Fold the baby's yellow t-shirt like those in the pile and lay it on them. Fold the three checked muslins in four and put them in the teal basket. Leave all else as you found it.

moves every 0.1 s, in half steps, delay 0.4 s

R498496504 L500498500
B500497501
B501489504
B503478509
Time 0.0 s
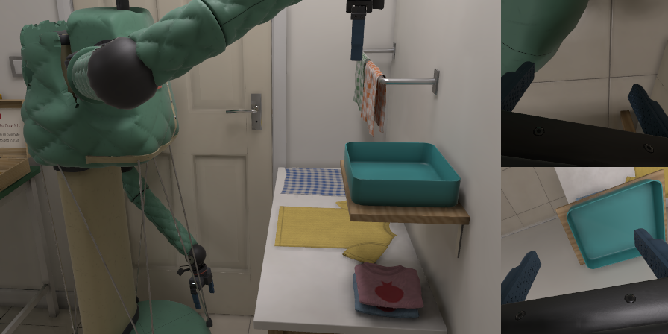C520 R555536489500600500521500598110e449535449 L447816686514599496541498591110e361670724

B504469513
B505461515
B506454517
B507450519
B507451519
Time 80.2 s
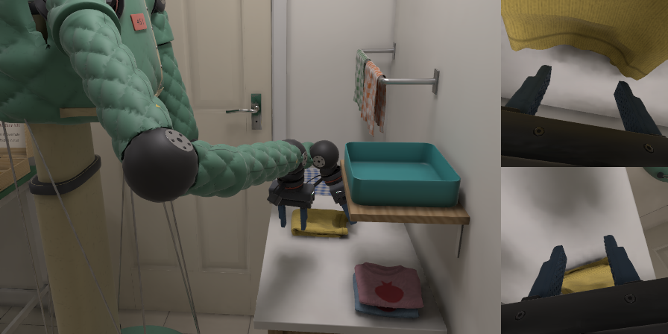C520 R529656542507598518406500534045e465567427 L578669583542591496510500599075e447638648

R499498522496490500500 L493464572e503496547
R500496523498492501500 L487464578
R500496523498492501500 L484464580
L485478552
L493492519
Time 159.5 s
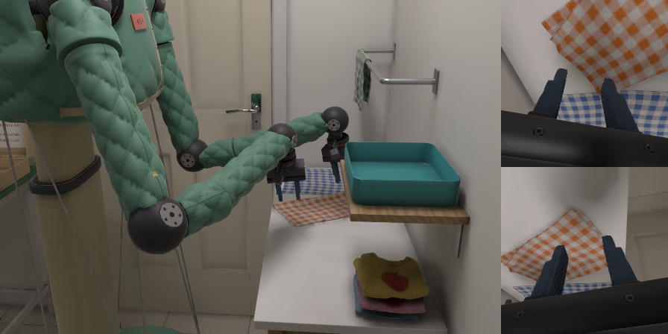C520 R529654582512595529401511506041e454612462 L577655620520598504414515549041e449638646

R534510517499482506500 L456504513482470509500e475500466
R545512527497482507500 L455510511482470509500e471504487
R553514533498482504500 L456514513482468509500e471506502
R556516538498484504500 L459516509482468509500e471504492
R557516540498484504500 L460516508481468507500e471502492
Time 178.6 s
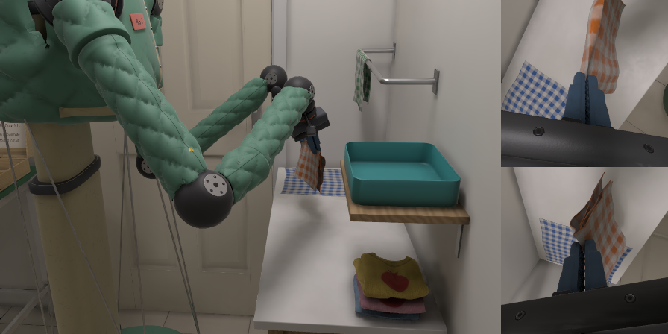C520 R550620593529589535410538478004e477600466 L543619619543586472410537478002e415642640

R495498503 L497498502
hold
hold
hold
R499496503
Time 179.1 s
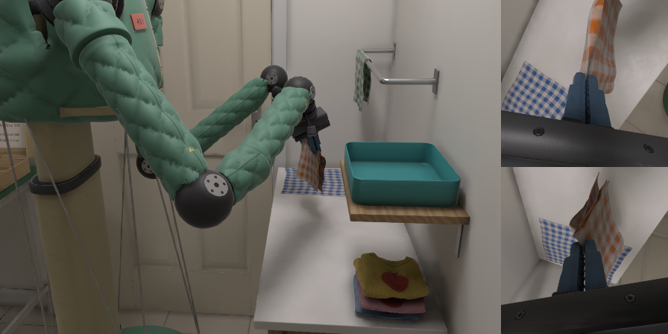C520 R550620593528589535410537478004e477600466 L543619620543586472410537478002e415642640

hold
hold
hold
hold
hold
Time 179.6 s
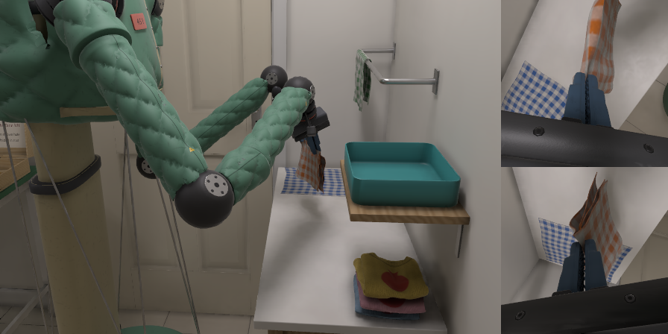C520 R550620594528589535410537478004e477600467 L543619620542586472410537478002e415642640

hold
hold
R488466481501504494500 L497466483501506494500
R479436462501510490500 L496436463502510487500
R475420447501512486500 L495420449502512485500e540496489
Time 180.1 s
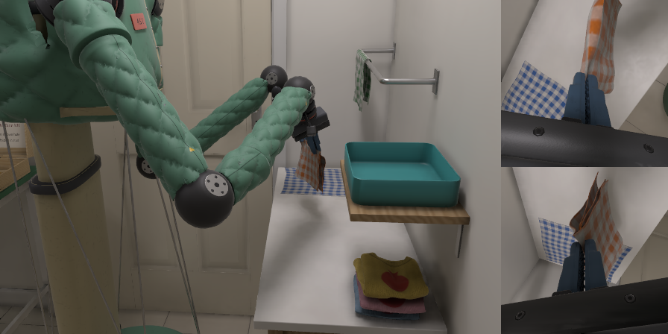C520 R550620594528589535410537478004e477600467 L543619620542586472410537478002e415642640

R476426446501510486500 L494424448502510487500e542496488
R481428446502510487500 L494428448500510488500e544496484
R485430448502510487500 L495430447500512488500
R487432445502512487500 L497434445502512487500
R487436445502512487500 L496436444501510486500
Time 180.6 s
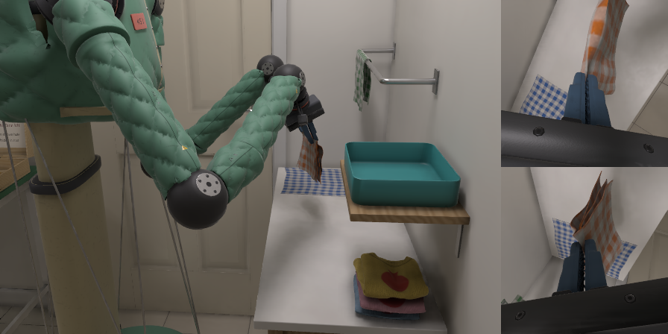C520 R546607585538586534412544484004e474597460 L542607612547583470412545484002e419641639

R488440442502510487500 L493438443501510486500
R488442439502510487500 L494440440501512486500e545492486
R492446437500510488500 L494444438502512487500e562494520
R494448438500510488500 L494448438500510488500e564492524
R496450437499508491500 L496452437499508491500e553488491
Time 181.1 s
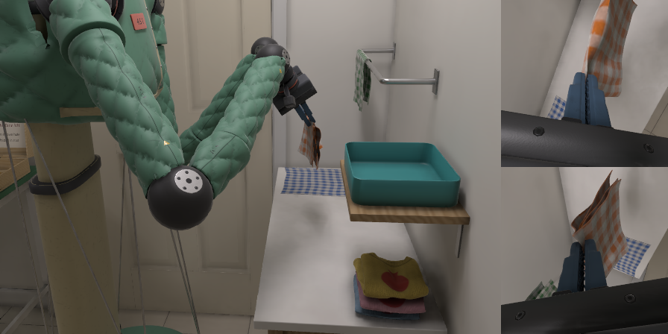C520 R543590570550581531416555494004e468591447 L542590596554577466417555493002e428640633

R495450428500506493500 L496450429499506494500e554484466
R497452422500504493500 L499452423499506494500e574480487
R500452416499504494500 L502452416499506494500e579476487
R504452415500504496500 L507452416500506496500e584472488
R506454414500504496500 L509452415500504496500e587466484
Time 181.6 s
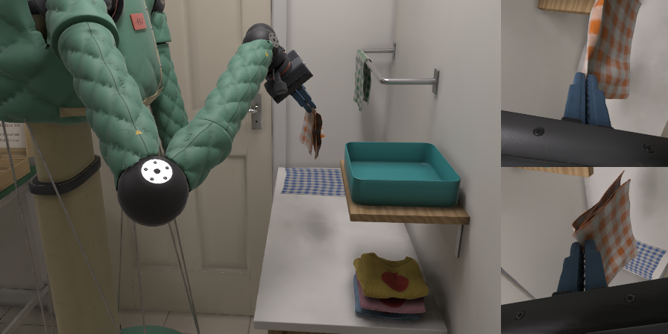C520 R541576552560575527422562501004e460581433 L541576579558572462422563500002e441638633

R507456413499506494500 L513456414499504494500e574466471
R510460417499506494500 L514462416499506494500e551470450
R512464420500504496500 L518464418499506494500e553468456
R514470423500504496500 L518468423499504494500e570464485
R516476431500504493500 L523476431499504494500e566466492
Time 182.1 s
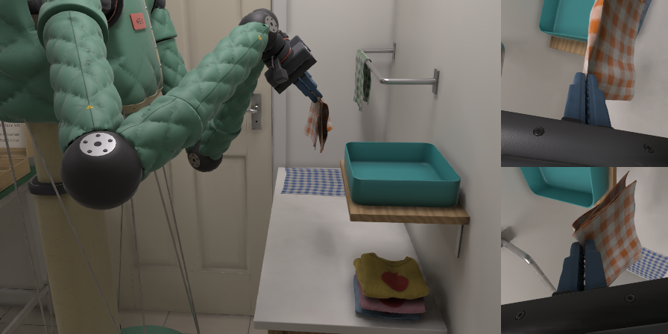C520 R542565529565572524425566504004e445565416 L543564556560570460425566504002e461632629

R520482438500504493500 L528484438499506494500e544472480
R527488445500504496500 L532490445e526476470
R534494448 L538494448
R548498452 L549498451
R561500451 L561500451
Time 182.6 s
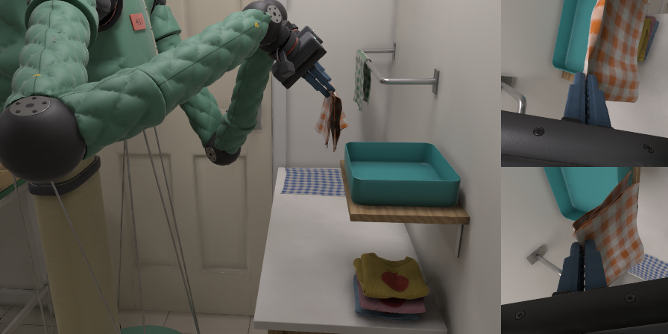C520 R547558508569569521429570506004e430549405 L549557535561566457429570506002e476623622

R570500454 L569500455e536468475
R574502459 L572502460e544466484
R572502468 L574502471e566460511
R565504479 L566502481e562462520
R558504488 L559504492e543470513
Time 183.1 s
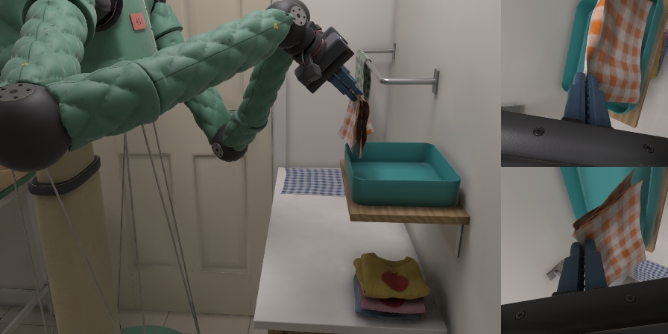C520 R559557493570568520430571507004e426544403 L562557520561566456429570507002e482617613

R549510496 L548510498e523482500
R545520496500500500500 L544520499e516488499
R543528497 L543528497500500500500
R541532498498500501500 L541532498
R537532499 L539532499501500502500
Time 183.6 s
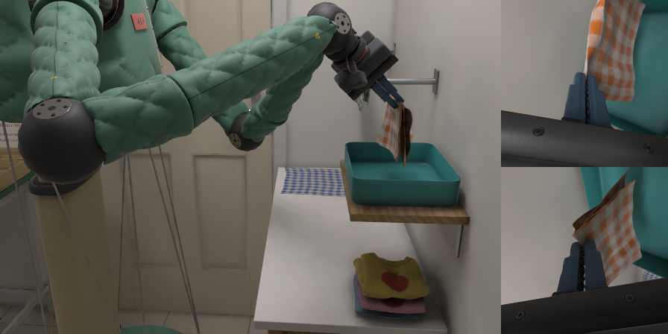C520 R578560486570568520429570507004e436550407 L580559513561566456429570507002e495609615

R535528500501502502500 L536528501
R532526499501502502500 L533524501499500503500
R531522500499500503500 L529524501
R528522499499500503500 L528524499499500503500e515486498
R525522499499500503500 L526524500
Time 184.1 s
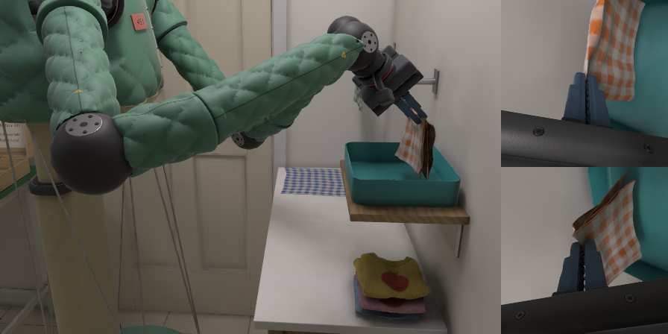C520 R590568485569569520429570507004e444556412 L592568512560567456428569507002e497607616

R522522501499500503500 L523520500501500502500
R512512500 L512512500
R501502502
hold
hold
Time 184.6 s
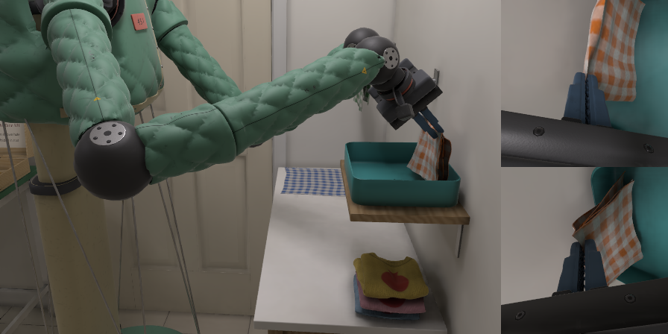C520 R598576484567571521427568507004e450561416 L601575511559568456427568507002e499606616

hold
hold
R502496503 L500496504
L500496504
hold
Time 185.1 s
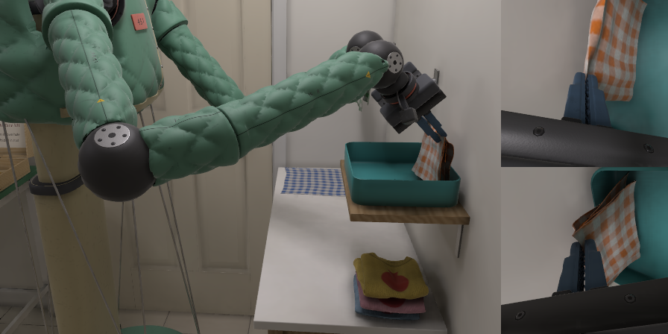C520 R599577484567571520426567507004e451562417 L601576511558569457426567507002e499606616

hold
hold
hold
hold
hold
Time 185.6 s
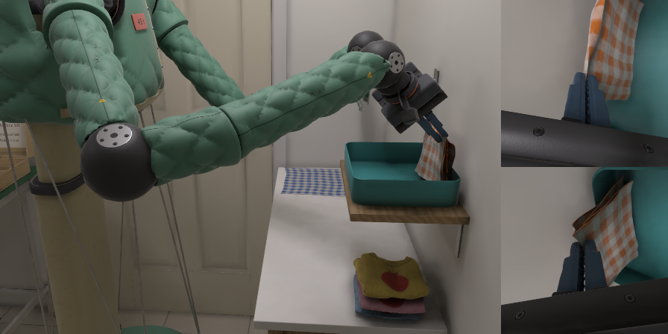C520 R600577484567571520426567507004e452562417 L602576511558569457426567507002e499606616

hold
hold
hold
R490510504500500504500 L490510504500500504500
R483524503501500509500 L484524505500500507500
R479530504501500509500 L480530505500500507500
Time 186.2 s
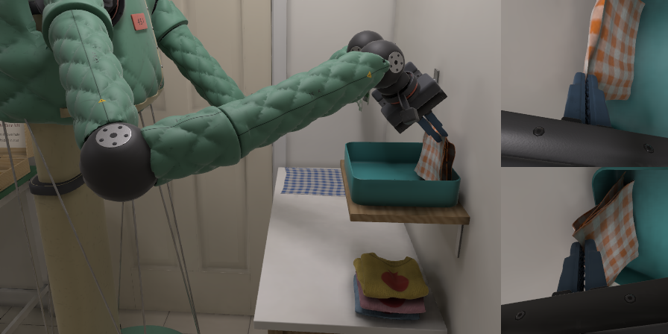C520 R599577484567571520426567507004e452562417 L602576511558569457426567507002e499606616

R477526505501500509500 L477526505501502509500
R475526506501500509500 L474526504502502511500
R473526505502500511500 L473528505502500511500e495504496
R468528506501500513500 L469530507501500513500
R465528505501500513500 L466528507501500513500
R465526505501500513500 L465526505501500513500
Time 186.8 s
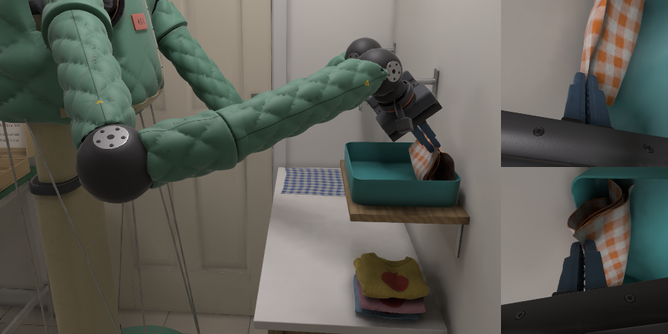C520 R596583484562575521422562508004e450562417 L598582511554572457423563508002e496608616

R464526506501500513500 L465526505501500513500
R465524508501500513500 L464524506502500515500
R465522508501500513500 L464522506501500513500
R465518505501500513500 L465520505503500512500e492502495
R465518505500500512500 L466518507502500511500
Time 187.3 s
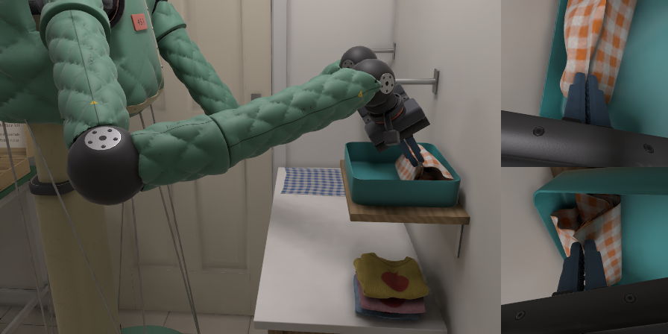C520 R588591485554581522416553509004e447562416 L591591512546578457416554508002e491612616

R465516505500500512500 L466516507500500512500
R465516505500500512500 L464518506501500513500
R466514507500500512500 L464516506503500512500
R466514507500500512500 L465512505502500511500
R477506505 L479506504
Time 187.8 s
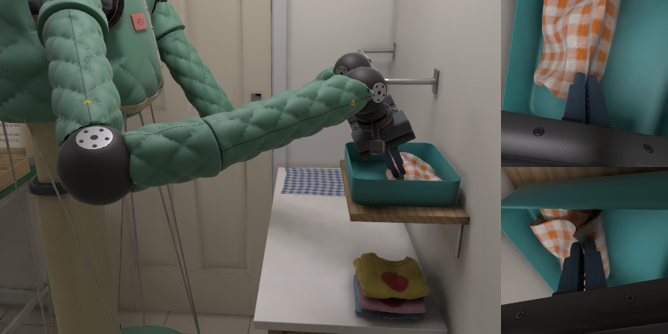C520 R579598486544587523410543509004e444562414 L582597513536584459410543509002e487615615

R490500504
R498496504501500502495
R499496503
hold
hold
